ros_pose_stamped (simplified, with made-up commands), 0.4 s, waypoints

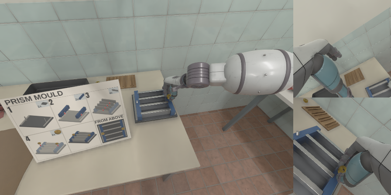R 618 -232 75, -1 1 -100, 98 20 0, 18, tips 21 37 153, 30 75 154, 6 75 155. L 664 -73 588, 0 0 -100, -100 0 0, 119, tips 22 14 152, 30 -130 154, 6 -130 154. Base. Head -11 49. Camera 203 -16 576, 65 -13 -75, -20 -98 0
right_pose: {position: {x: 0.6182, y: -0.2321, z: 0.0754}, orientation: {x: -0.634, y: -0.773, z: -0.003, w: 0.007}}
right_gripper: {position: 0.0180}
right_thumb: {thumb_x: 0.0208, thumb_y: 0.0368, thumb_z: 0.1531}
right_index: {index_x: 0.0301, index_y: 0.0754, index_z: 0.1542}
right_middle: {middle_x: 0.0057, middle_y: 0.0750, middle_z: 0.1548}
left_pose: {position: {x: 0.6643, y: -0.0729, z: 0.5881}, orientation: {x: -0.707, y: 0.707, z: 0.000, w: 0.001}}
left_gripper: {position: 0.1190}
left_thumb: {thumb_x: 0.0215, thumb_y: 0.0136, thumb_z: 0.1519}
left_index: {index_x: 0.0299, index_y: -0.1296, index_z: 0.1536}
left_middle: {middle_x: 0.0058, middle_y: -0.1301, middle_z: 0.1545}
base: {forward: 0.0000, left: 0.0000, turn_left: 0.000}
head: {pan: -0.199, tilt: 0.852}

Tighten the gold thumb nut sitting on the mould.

right_pose: {position: {x: 0.6191, y: -0.2306, z: 0.0753}, orientation: {x: -0.816, y: -0.578, z: 0.004, w: 0.003}}
right_gripper: {position: 0.0034}
right_thumb: {thumb_x: 0.0245, thumb_y: 0.0625, thumb_z: 0.1450}
right_index: {index_x: 0.0293, index_y: 0.0609, index_z: 0.1491}
right_middle: {middle_x: 0.0066, middle_y: 0.0648, middle_z: 0.1506}
left_pose: {position: {x: 0.6643, y: -0.0720, z: 0.5884}, orientation: {x: -0.707, y: 0.707, z: -0.001, w: 0.001}}
base: {forward: -0.0002, left: 0.0001, turn_left: 0.000}
head: {pan: -0.198, tilt: 0.853}
